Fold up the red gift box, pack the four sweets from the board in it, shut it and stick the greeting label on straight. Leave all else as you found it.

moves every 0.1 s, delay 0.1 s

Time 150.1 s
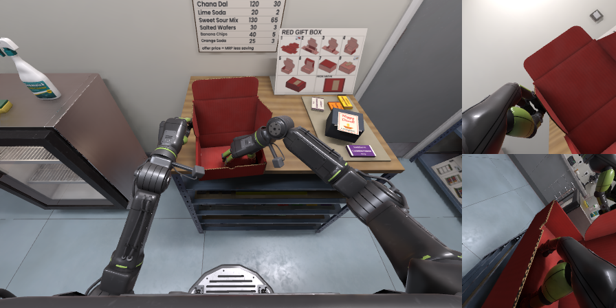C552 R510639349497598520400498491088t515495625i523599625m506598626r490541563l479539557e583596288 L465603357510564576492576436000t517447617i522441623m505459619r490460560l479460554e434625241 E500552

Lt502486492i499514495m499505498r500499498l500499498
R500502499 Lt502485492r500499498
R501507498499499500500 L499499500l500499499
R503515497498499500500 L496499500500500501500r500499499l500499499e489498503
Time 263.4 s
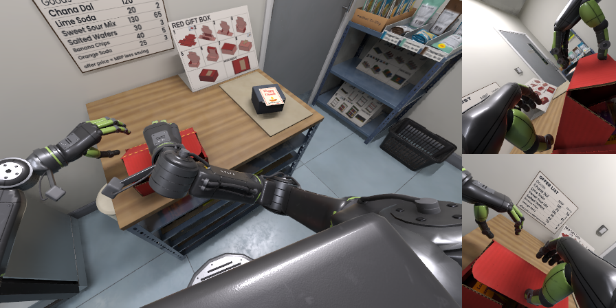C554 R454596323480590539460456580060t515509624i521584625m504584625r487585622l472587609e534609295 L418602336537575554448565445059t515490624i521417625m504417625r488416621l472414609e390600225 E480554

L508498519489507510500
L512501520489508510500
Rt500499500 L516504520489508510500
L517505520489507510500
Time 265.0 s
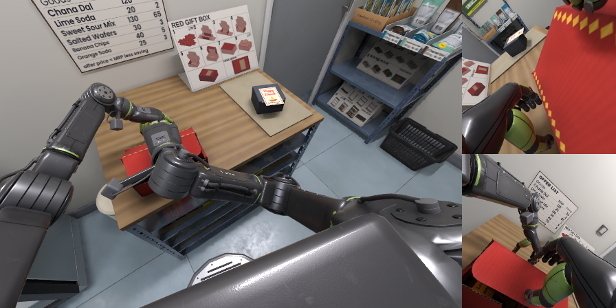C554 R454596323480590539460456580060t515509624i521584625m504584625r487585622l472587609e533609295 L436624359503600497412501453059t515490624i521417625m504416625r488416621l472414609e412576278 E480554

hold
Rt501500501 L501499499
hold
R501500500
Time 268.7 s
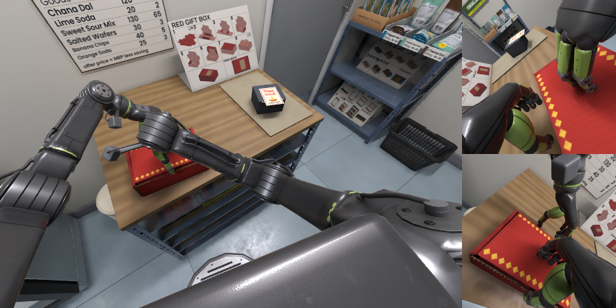C554 R452615326504600491455510589068t515506624i521588625m504591625r487585622l472586609e527602300 L436621360503600497412501452058t515490624i521417626m504416625r488416621l472414609e412575278 E480554

R501502499497500499500m500496500e502494508 L497482497
R501503500497500499500e501494507 L497482497e494491500
R501504500497500499500e501495506 L497484497e494491500
R501502500498500499500 L498490498
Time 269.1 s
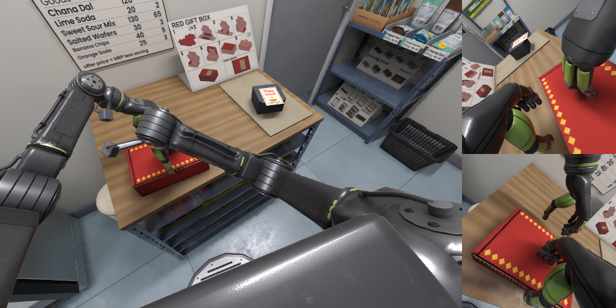C554 R452616326506599486455515588067t515506624i521588625m504588625r487585622l472586609e527600303 L434614359503600497412502452059t515490624i521416625m504416625r488416621l472414609e409572277 E480554

hold
hold
R501488499i500499500m500501500e499491507 L485489487
R503477499500500500500e500483515 L469479475
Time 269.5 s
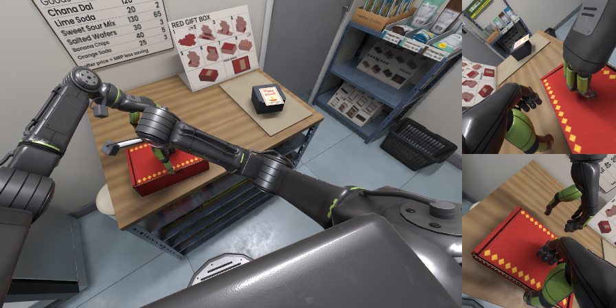C554 R452617327507599485455517588066t515506624i521588625m504587625r487585622l472586609e527599304 L433612359503600497412501452059t515490624i521416625m504416625r488416621l472414609e408571277 E480554

R507474500502499501500t500499500r500503500l501501500e508482518 L465478470501497499500
R516478501503497503500e520486519 L473482468502494498500
R531483504506494505500l501501500e542489520 L485487467505490497500
R545490506508492507500e559498513 L496493467506486496500
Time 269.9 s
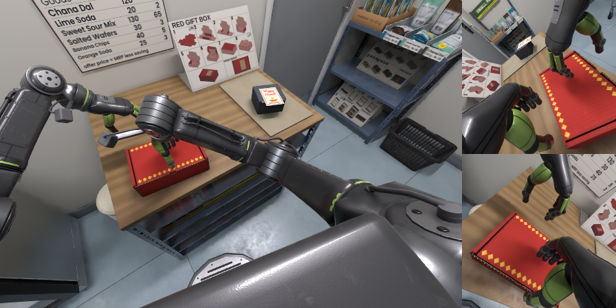C554 R456608327506599487453514587066t515506624i521587625m504588625r487587622l473587609e532593311 L420604347504600500414503449058t515490624i521416625m504416625r488416621l472414609e394573265 E480554

R551493507509490509500e566505502 L501495466507484495500
R550494506509490509500e568505495 L501496465507484494500
R549494507509491508500l500501500 L500496465507484494500
R549494507509491508500 L499497465507484495500
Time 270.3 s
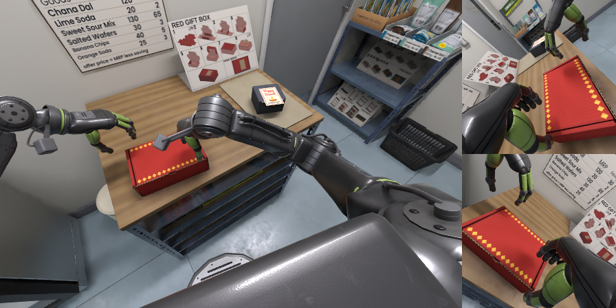C554 R475604330494600501441496580067t515506624i521587625m504588625r487588622l473588609e560593314 L418601332510599512429515431058t515490624i521416625m504416625r488416621l472414609e381580242 E480554

R549494507509491508500 L499497465507484495500
R550495507510491508500l499501500 L500496465507484495500
R551495507510490508500 L500496465507484495500
R550494507509490508500l500501500 L500496465507484495500
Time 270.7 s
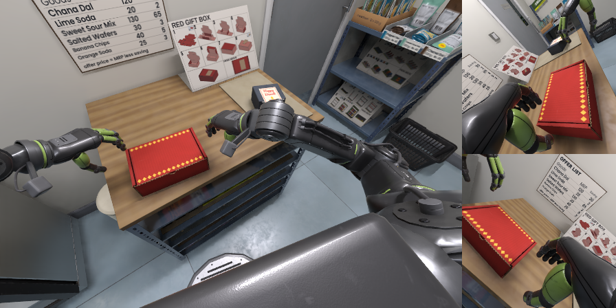C554 R496602334481597514432477569067t515506624i521587625m504588625r487588622l473589609e593589303 L418600318512596526450528418058t515490624i521416625m504416625r488416621l472414609e375578217 E480554

R547494507509492508500 L500497467507485495500
R543495507509492508500 L499497469506486496500
R529496505506494505500 L501498479504491497500e497467476
R511497502 L502499491e499484492
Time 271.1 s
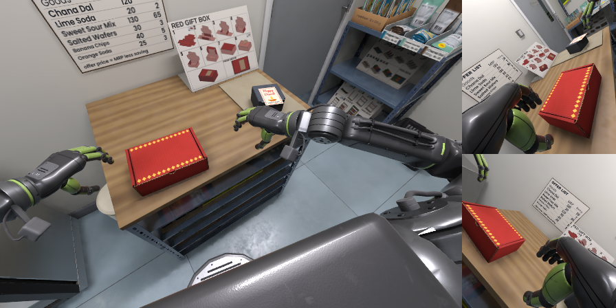C554 R516600338467591524427460555067t515505624i521587625m504588625r487588622l473590609e620564286 L417599304510591539473540413058t515490624i521416625m504416625r488416621l472414609e372564196 E480554

Rt500501500 Le500497499
hold
hold
hold
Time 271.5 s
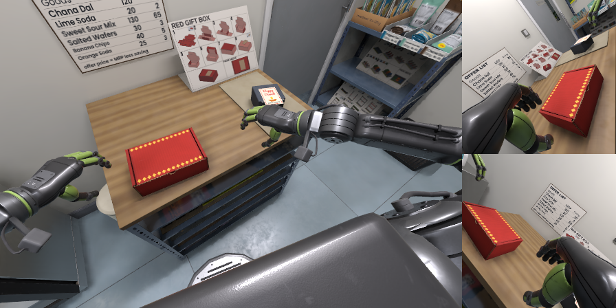C554 R519599339465591524426458553066t515506624i521587625m504588625r487588622l473590609e622557283 L418599302511591541475542413058t515490624i521416625m504416625r488416621l472414609e372560194 E480554

hold
R500499498 L499500498
R499499498
hold
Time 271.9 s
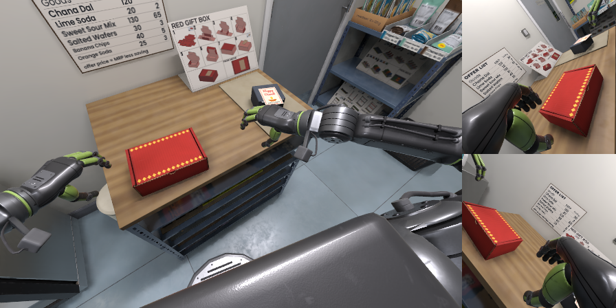C554 R518599339465591524426458553066t515506624i521587625m504588625r487588622l473590609e622557284 L417599302511591540475542413058t515490624i521416625m504416625r488416621l472414609e372560194 E480554

hold
hold
R501499499t500499500i499502500m500498500
Rt500494501i498507501m500484494r500490498l500497501
Rt500488500i496512500m501466478r501471487l503475501
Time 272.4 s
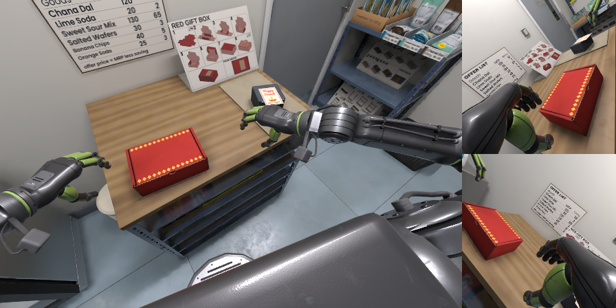C554 R518599338465591524426458553066t515506624i521588625m504587625r487588622l473590609e622558284 L417599302511591540475542413058t515490624i521416625m504416625r488416621l472414609e372560194 E480554

Rt500485499i495514499m502463461r502457465l506453484
Rt500488498i496510498m502475462r502465454l506454459
Rr502483465l504478454
Rr501497484
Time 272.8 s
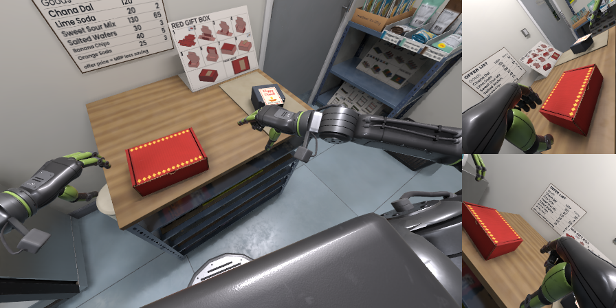C554 R518599338465591524426458553070t515490624i516604624m506546587r489543587l479542591e622557284 L417599302511591540475542413058t515490624i521416625m504416625r488416621l472414609e372560194 E480554

Rm500499494r500500496
R500499500t500502501i500498501m500500495r500501495l500501495
R503498510502505501500t500511501i500489501r500500495
R507497524504511503500t500512501i500489501
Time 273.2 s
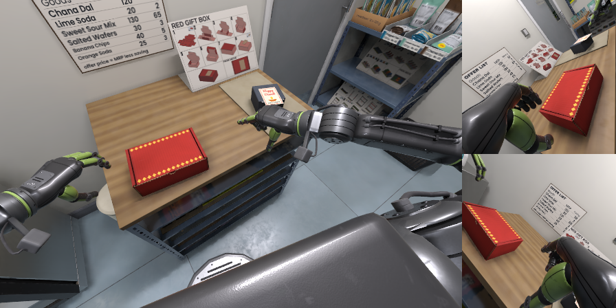C554 R518599338465591525426458553071t515488623i515605624m506543575r490540570l479539562e622558284 L417599302511591540475542413058t515490624i521416625m504416625r488416621l472414609e372560194 E480554

R509496532505515503500t500513500i500487500
R509495533506516503500t500508500i500487500e492529501
R510496532507517503500i500487500e491529501
R512497531506517502500t500504498i500487500e489532500
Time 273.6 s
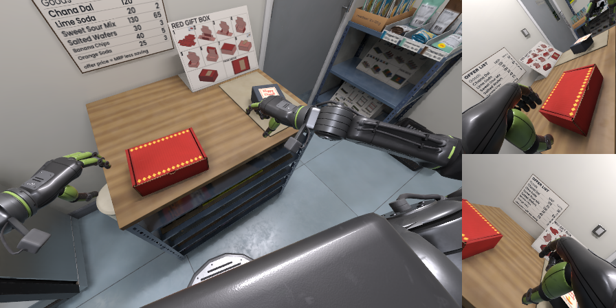C554 R522598352468587538440451563046t515504626i515588625m506543574r490540566l479539559e620567284 L417599302511591540475542413058t515490624i521416625m504416625r488416621l472414609e372560194 E480554

R513498529506516502500t500511500i500488500e487533499
R514499526506516503500t500513500i500489500e486533497
R515500525506516503500t500512500i500496500e484532497
R516501524506516502500t500510500i500496500e482531497
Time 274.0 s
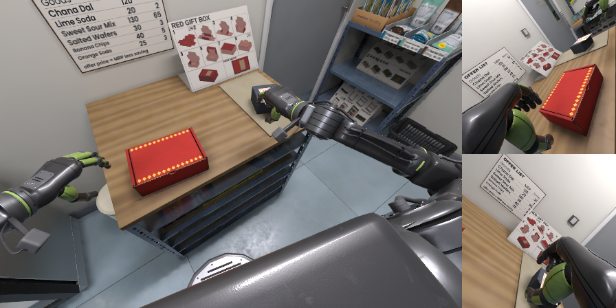C554 R528597365476582552459442571029t515513624i515572625m506543574r490540566l479539559e615580283 L417599302511591540475542413058t515490624i521416625m504416625r488416621l472414609e372560194 E480554

R517503522506516502500t500506500i500499500e481531496
R518505520507517503500t501507499i501489498m500500499r500500499l500500499e480531494
R519508519507517503500t500504500i499498500m500501500r500501500l501500500e478530493
R519509518506516502500t501508498i501492498m500500499r500500499e476529492
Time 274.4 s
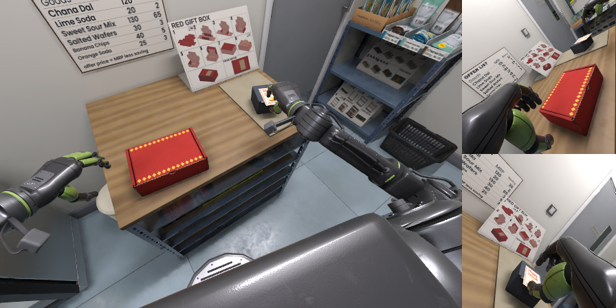C554 R536598376487575564480434573017t515523624i516567625m506543574r490540566l479539559e607593282 L417599302511591540475542413058t515490624i521416625m504416625r488416621l472414609e372560194 E480554

R519511516506515502500t500499501i499504501m500500501r500501500l500500501e475527492
R518512514506514502500t500499501r500500501
R515521511504512502500r500500501
R510532507503508501500
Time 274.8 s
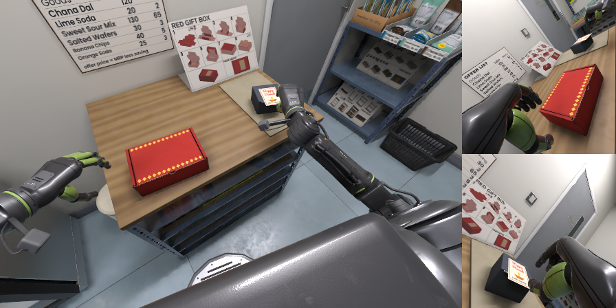C554 R544603385500569572499428569014t515526624i515566625m506543574r490540566l479539560e596605278 L417599302511591540475542413058t515490624i521416625m504416625r488416621l472414609e372560194 E480554

R505526503502504501500
R502510500
hold
hold
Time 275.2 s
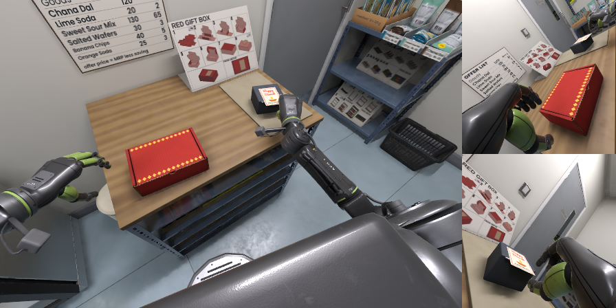C554 R547613387504567574505426567015t515526625i515568625m506543575r490540567l478539560e590611274 L417599302511591540475542413058t515490624i521416625m504416625r488416621l472414609e372560194 E480554

R499510513
R498519525
R497514524500499500500e488501516
R497505518e493498514
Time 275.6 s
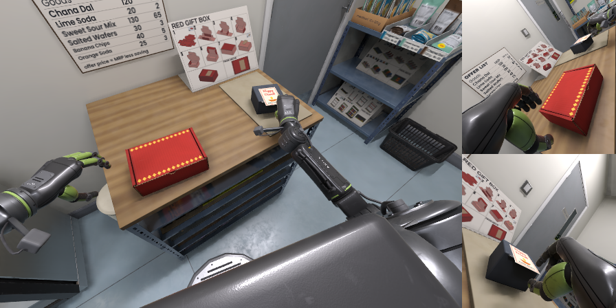C554 R547617393505567574505426567015t515526625i515568625m506543575r490540567l478539560e585613277 L417599302511591540475542413058t515490624i521416625m504416625r488416621l472414609e372560194 E480554

R498500515e493498512
R498499513e492498511
R499499507
hold
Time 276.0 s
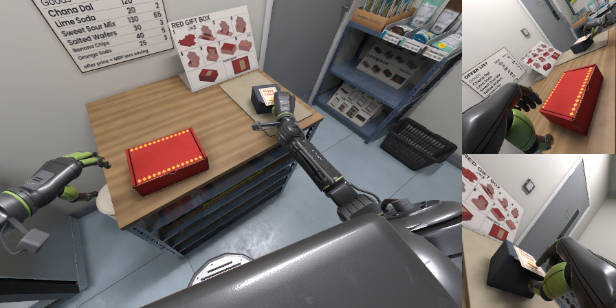C554 R546619400504567574505426567015t515526625i515568625m506543575r490540567l478539560e582612283 L417599302511591540475542413058t515490624i521416625m504416625r488416621l472414609e372560194 E480554

hold
R501499499
hold
hold
R501499500
hold
R501499500
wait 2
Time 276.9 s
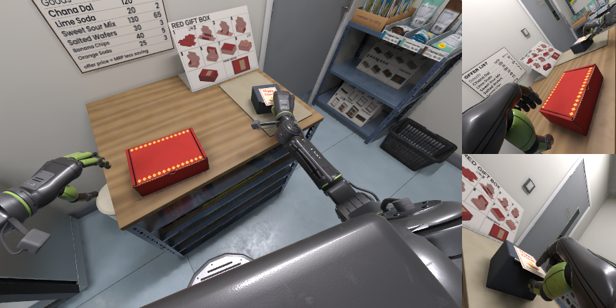C554 R546619401504567574505426567015t515526625i515568625m506543575r490540567l478539560e582612283 L417599302511591540475542413058t515490624i521416625m504416625r488416621l472414609e372560194 E480554

Rt500507500i500495500
hold
Rt499506500i500494500
Rt500505500i501494500
Rt500505500i501494500
